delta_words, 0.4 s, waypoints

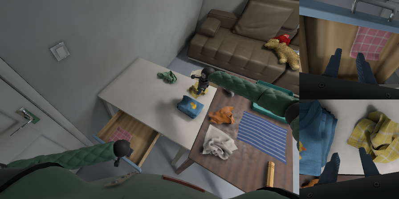R 395 819 687, 0 100 8, 24 -8 97, 39. L -159 879 251, -7 96 27, -84 -21 51, 30. Base. Head 6 53. Camera 1688, 0 81 59, 100 0 0

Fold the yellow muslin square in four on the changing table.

R right 13 down 98 away 9 tipnear 1 ccw 3 tipright 1 L left 1 tipaway 0 B500500500
